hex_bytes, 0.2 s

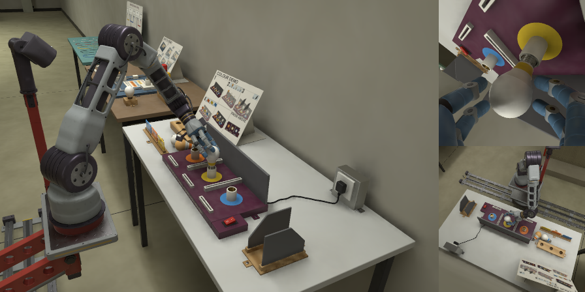R -17 667 1246, 58 63 -53, 24 48 84, 62, tips 19 -40 147, 18 38 146, -18 37 147, -18 -40 147. Camera 807, 1 46 89, 100 -2 0

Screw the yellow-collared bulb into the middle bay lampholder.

7F78037FA6DDA5660183180080080080080080080080F80180080E800
